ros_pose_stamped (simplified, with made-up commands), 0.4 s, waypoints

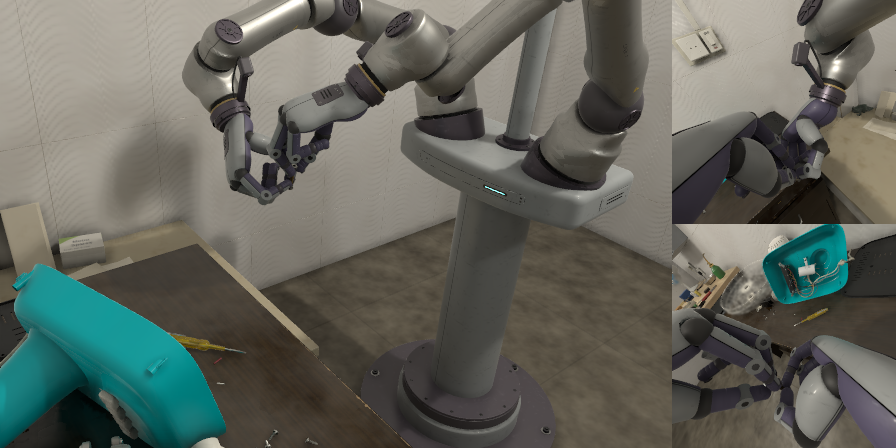R 617 37 894, -58 68 -44, 80 37 -48, 0, tips 17 42 113, 24 57 114, 5 32 83, -11 28 73. L 623 38 939, 5 -26 -97, -94 31 -13, 1, tips 17 -42 137, 23 -59 138, 6 -61 138, -11 -27 74. Camera 1171 747 1340, -58 -65 -49, -76 65 5
right_pose: {position: {x: 0.6174, y: 0.0374, z: 0.8941}, orientation: {x: -0.558, y: -0.640, z: -0.077, w: 0.522}}
right_gripper: {position: 0.0000}
right_thumb: {thumb_x: 0.0174, thumb_y: 0.0421, thumb_z: 0.1125}
right_index: {index_x: 0.0236, index_y: 0.0567, index_z: 0.1137}
right_middle: {middle_x: 0.0055, middle_y: 0.0323, middle_z: 0.0828}
right_ring: {ring_x: -0.0110, ring_y: 0.0284, ring_z: 0.0729}
left_pose: {position: {x: 0.6227, y: 0.0378, z: 0.9394}, orientation: {x: 0.574, y: -0.808, z: 0.120, w: 0.054}}
left_gripper: {position: 0.0012}
left_thumb: {thumb_x: 0.0170, thumb_y: -0.0420, thumb_z: 0.1365}
left_index: {index_x: 0.0230, index_y: -0.0586, index_z: 0.1381}
left_middle: {middle_x: 0.0055, middle_y: -0.0607, middle_z: 0.1376}
left_ring: {ring_x: -0.0109, ring_y: -0.0274, ring_z: 0.0743}

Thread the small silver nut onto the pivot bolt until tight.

right_pose: {position: {x: 0.6173, y: 0.0377, z: 0.8935}, orientation: {x: -0.558, y: -0.640, z: -0.077, w: 0.522}}
right_thumb: {thumb_x: 0.0177, thumb_y: 0.0480, thumb_z: 0.1076}
right_index: {index_x: 0.0226, index_y: 0.0518, index_z: 0.1108}
right_middle: {middle_x: 0.0055, middle_y: 0.0323, middle_z: 0.0788}
right_ring: {ring_x: -0.0110, ring_y: 0.0284, ring_z: 0.0711}
left_pose: {position: {x: 0.6234, y: 0.0379, z: 0.9392}, orientation: {x: 0.436, y: -0.890, z: 0.130, w: 0.035}}
left_gripper: {position: 0.0000}
left_thumb: {thumb_x: 0.0176, thumb_y: -0.0487, thumb_z: 0.1346}
left_index: {index_x: 0.0231, index_y: -0.0548, index_z: 0.1369}
left_middle: {middle_x: 0.0055, middle_y: -0.0585, middle_z: 0.1364}
left_ring: {ring_x: -0.0109, ring_y: -0.0286, ring_z: 0.0716}
